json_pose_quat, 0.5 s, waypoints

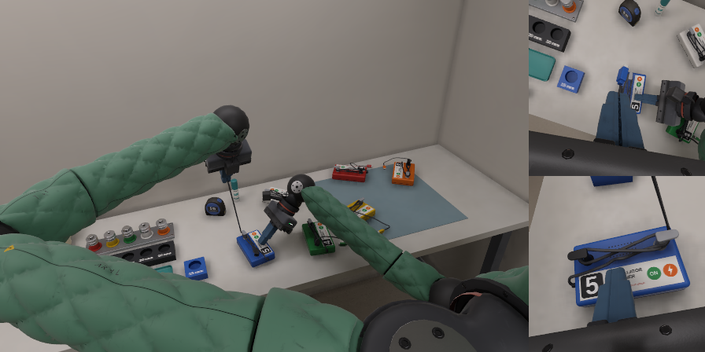R 793 243 43, -13 69 -71, 98 18 0, 0. L 766 328 321, 43 9 -90, 13 -99 -3, 0. Camera -66 406 845, 82 -18 -54, -26 -96 -8
{"right": {"position": [0.793, 0.243, 0.043], "rotation": [0.291, -0.590, -0.712, -0.245], "gripper": 0.000}, "left": {"position": [0.766, 0.328, 0.321], "rotation": [0.031, -0.972, -0.062, -0.223], "gripper": 0.000}}

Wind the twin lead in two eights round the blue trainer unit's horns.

{"right": {"position": [0.792, 0.244, 0.035], "rotation": [0.289, -0.593, -0.713, -0.238]}, "left": {"position": [0.704, 0.231, 0.283], "rotation": [0.018, -0.974, -0.065, -0.216]}}
